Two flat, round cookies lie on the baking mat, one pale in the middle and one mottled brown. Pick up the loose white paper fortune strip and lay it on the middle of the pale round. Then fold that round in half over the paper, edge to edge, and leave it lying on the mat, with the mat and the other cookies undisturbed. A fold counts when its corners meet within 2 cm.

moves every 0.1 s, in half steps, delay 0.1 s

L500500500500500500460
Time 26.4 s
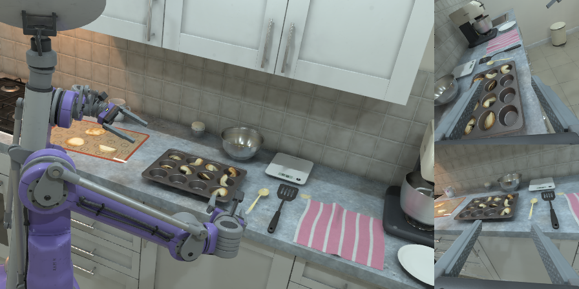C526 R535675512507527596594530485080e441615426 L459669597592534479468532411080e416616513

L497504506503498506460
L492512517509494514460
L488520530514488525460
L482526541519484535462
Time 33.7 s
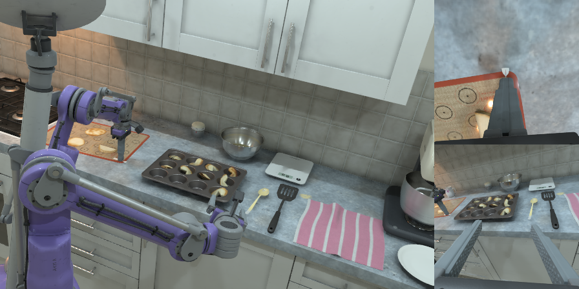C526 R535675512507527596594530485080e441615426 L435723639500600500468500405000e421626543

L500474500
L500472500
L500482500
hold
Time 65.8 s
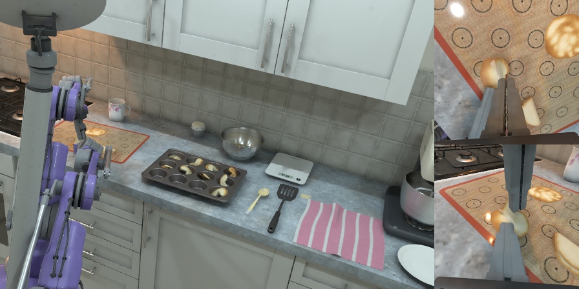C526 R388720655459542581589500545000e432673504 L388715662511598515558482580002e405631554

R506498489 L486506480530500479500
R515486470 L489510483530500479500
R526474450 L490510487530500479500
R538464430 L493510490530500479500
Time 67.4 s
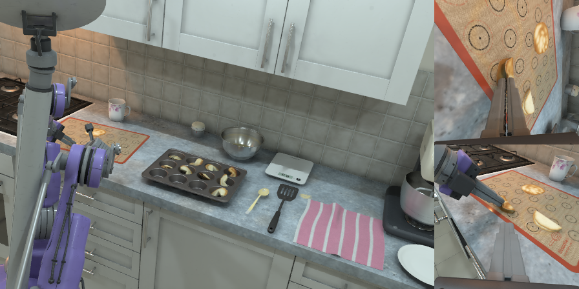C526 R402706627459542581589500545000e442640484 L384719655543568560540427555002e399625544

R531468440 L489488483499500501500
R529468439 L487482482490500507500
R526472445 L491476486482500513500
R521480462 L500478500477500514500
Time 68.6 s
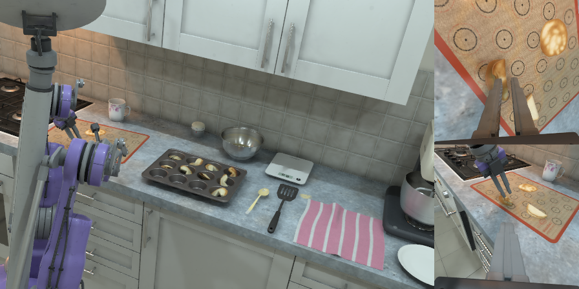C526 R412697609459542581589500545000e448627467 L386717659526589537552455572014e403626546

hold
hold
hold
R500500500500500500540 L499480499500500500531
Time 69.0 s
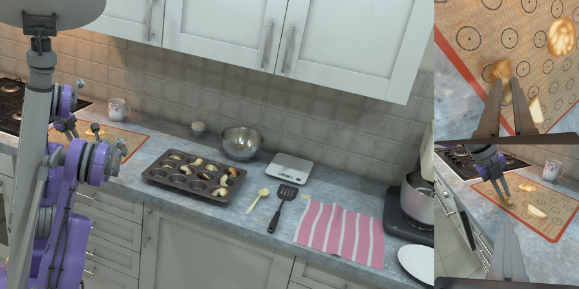C526 R412697609459542581589500545000e448627467 L386720658526590535553456573014e403626547

R500500500500500500540 L500458494
R500500500500500500540 L500436483
R499500499500500500530 L500422472
L498418465
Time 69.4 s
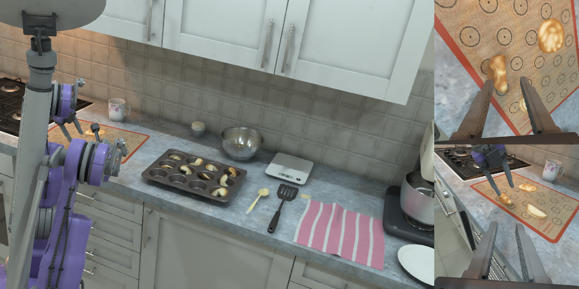C526 R412697609459542581589500545044e448627467 L386707655526590535553456573045e405623540

L498422462
L501438467
L501456476
L501478487
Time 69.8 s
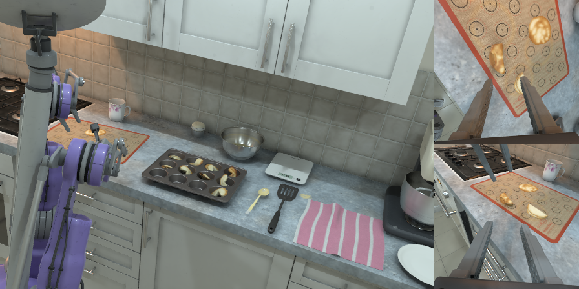C526 R411697609459542581589500545045e448627467 L386694648526590535553456573045e408620532

hold
hold
hold
hold
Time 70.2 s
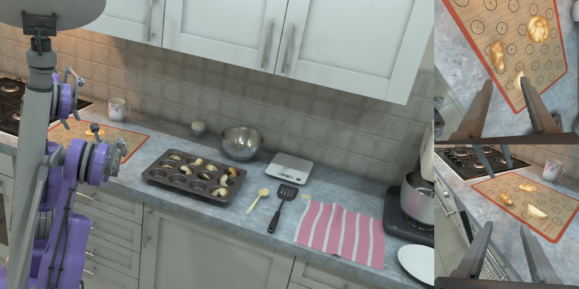C526 R411697609459542581589500545045e448627467 L386692647526590535553456573045e408619530

hold
hold
hold
hold
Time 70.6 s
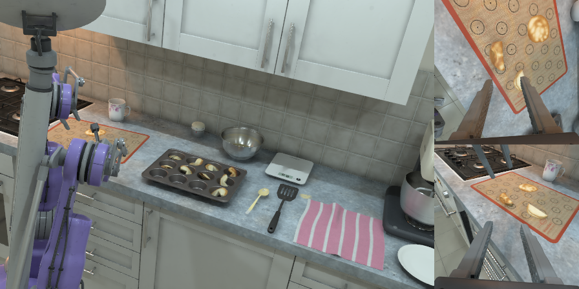C526 R411697609459542581589500545045e448627467 L386692647526590535553456573045e408619530

done
